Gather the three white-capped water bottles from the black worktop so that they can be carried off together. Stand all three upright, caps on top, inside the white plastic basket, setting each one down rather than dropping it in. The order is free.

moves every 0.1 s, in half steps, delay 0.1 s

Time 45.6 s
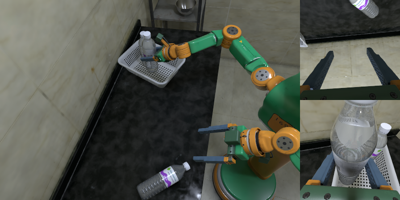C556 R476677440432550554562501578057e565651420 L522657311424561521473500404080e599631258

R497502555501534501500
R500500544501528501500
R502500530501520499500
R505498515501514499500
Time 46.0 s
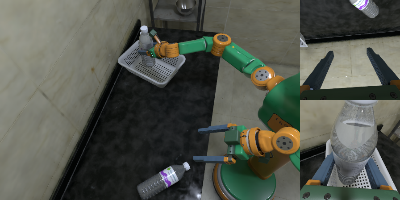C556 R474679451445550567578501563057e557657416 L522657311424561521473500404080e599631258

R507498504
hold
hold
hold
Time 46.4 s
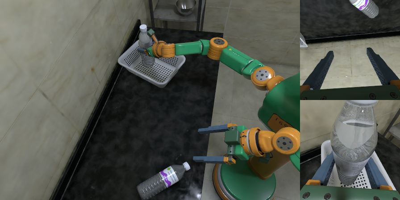C556 R474679453448550570581500559057e556657415 L522657311424561521473500404080e599631258

hold
hold
R507496496
hold
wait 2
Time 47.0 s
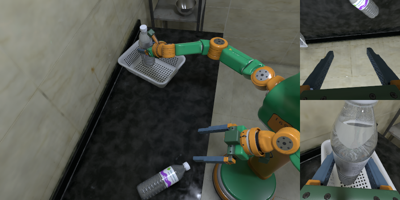C556 R474679453449550570581500559057e556657415 L522657311424561521473500404080e599631258

R504506498
R503520497500498500500
R503542497
R503558497
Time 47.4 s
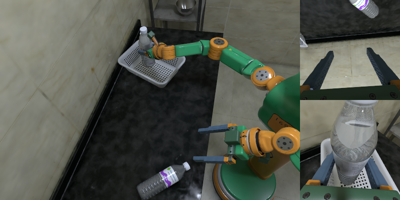C556 R474684453448550569580500560057e556658415 L522657311424561521473500404080e599631258

R504566496
R504566496
R507556496
R508544497
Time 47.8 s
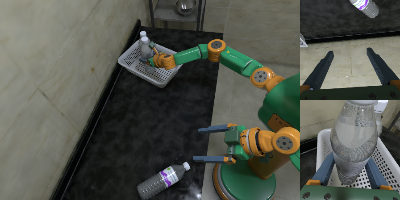C556 R473699453448550569580500560057e555661414 L522657311424561521473500404080e599631258

R508528497
R507514498
R506504497
hold
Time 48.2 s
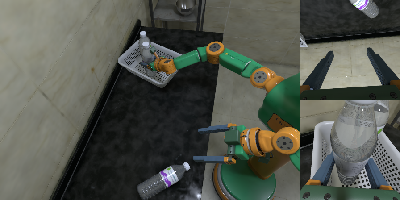C556 R474704453448550569580500560057e555662414 L522657311424561521473500404080e599631258

hold
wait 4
R506492497
hold
hold
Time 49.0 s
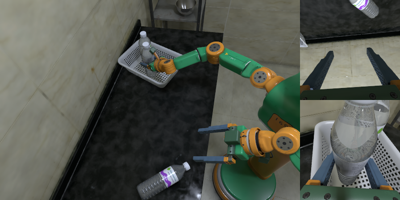C556 R474703453448550569580500560057e555662414 L522657311424561521473500404080e599631258

hold
R504498498
R506500497
R506502497
R506502497
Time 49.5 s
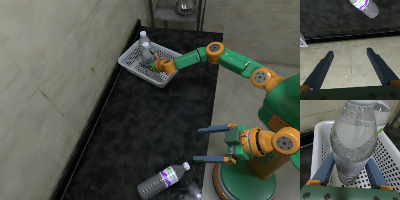C556 R474704453448550569580500560057e555662414 L522657311424561521473500404080e599631258

R506504497
R507502498
R506502500
R504504498
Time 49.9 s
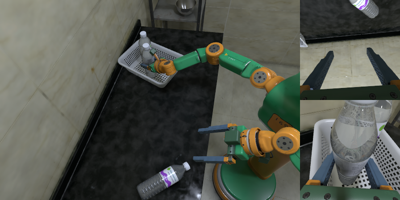C556 R474705452448550569580501560057e555663413 L522657311424561521473500404080e599631258

R504496498
hold
hold
hold
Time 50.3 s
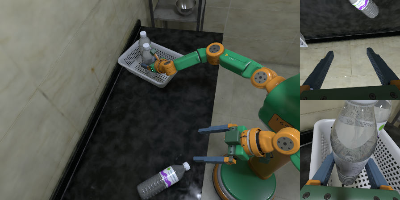C556 R474706453448551569580500560057e555663413 L522657311424561521473500404080e599631259

hold
hold
R504498498500500500523 L511490500
L518480504
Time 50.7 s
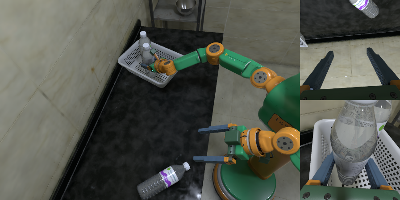C556 R474705453448550569580500560061e555663413 L522657311424561521473500404080e599631259

R506500497 L528462508
R506498497 L536450512
R510494493 L534448516
R515488484 L530452518
